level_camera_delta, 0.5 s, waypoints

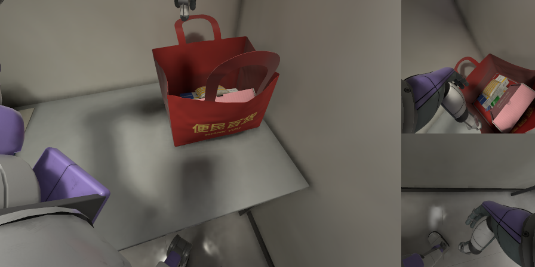R 221 818 -293, -56 80 22, 74 61 -30, 45, tips 15 17 124, 21 77 125, 4 77 125, -13 77 122. L -26 105 385, -1 99 -13, -5 -13 -99, 85, tips 15 3 124, 21 -97 125, 4 -97 125, -13 -97 121. Base. Head 32 54. Camera 1255, 0 81 58, 100 0 0

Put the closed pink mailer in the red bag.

R500500500500500500499t500500500m500500500r500500500 L499499498499501500500i500501500m500500500r500500500 B500500500
